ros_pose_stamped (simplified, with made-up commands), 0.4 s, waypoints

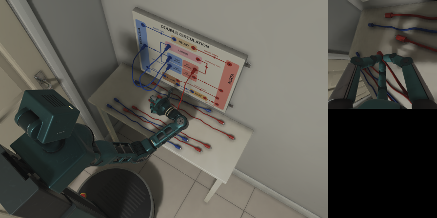R 541 84 50, 15 78 -61, -1 -61 -79, 6, tips 0 -11 150, 10 6 151, -11 6 151. Base. Camera 30 -455 1262, 37 33 -87, 64 -76 -2
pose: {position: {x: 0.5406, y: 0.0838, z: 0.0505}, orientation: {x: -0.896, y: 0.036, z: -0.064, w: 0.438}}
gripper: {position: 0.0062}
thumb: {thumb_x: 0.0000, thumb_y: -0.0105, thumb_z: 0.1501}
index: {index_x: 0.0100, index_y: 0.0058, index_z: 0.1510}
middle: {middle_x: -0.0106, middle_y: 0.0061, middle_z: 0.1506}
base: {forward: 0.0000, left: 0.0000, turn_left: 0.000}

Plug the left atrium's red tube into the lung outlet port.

pose: {position: {x: 0.5190, y: 0.0587, z: 0.0605}, orientation: {x: -0.901, y: 0.054, z: -0.137, w: 0.408}}
gripper: {position: 0.0000}
thumb: {thumb_x: 0.0000, thumb_y: -0.0091, thumb_z: 0.1495}
index: {index_x: 0.0052, index_y: 0.0029, index_z: 0.1486}
middle: {middle_x: -0.0062, middle_y: 0.0037, middle_z: 0.1481}
